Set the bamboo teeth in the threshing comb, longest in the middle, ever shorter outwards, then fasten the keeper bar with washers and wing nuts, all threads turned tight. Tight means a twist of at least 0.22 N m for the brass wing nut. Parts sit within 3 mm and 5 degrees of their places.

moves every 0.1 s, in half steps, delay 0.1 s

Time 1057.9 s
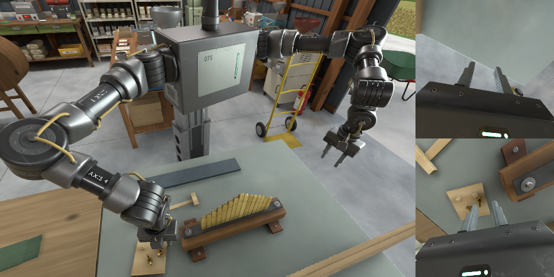C542 R464674307500600500599500511032e417568315 L624639372500600499444500583044e639547428

R490532496
R498520501500496500500
hold
R500502500500500500500
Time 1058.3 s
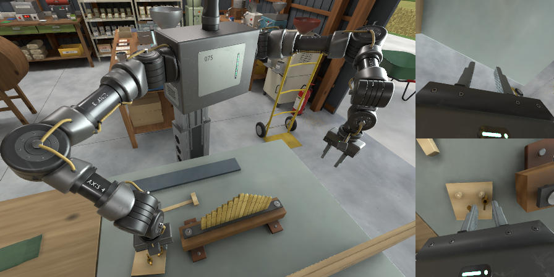C542 R461681306500600500597500525032e416572316 L624639373500600499444500583044e639547428

R500500500
hold
R501502502
R500514500
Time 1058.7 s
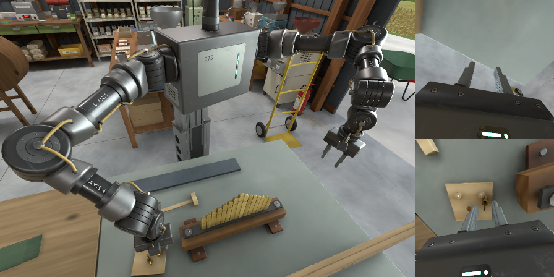C542 R461682306500600500597500525032e416572316 L624639373500600499444500583044e639547428

R501526497e503522501
R501532497e507530501
R500530500
R501520502
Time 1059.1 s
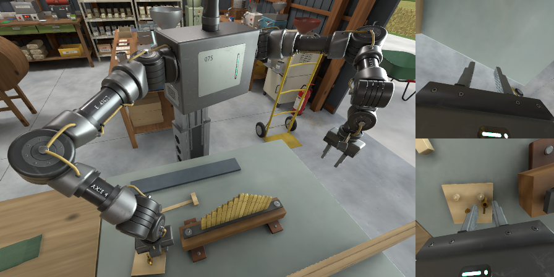C542 R461686306500600500597500525032e417575316 L624639373500600499444500583044e639547428

R498512501500500500480
R500504500
hold
hold
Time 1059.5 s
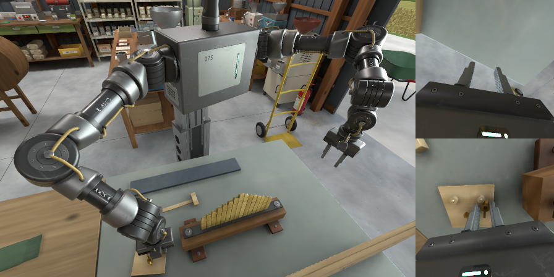C542 R461689306500600500597500525016e417577316 L624639373500600499444500583044e639547428

R500498500
R500488500
R504474498
R519450494
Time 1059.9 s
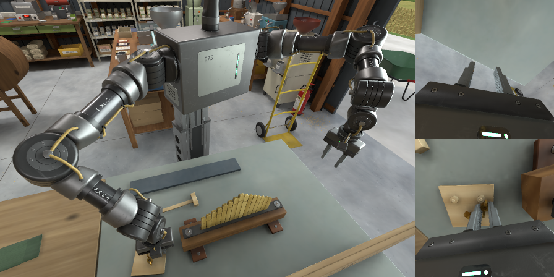C542 R461688306500600500597500525016e417577316 L624639372500600499444500583044e639547428

R540432486
R573422478
R598428474500496500500
R618434477497484499500
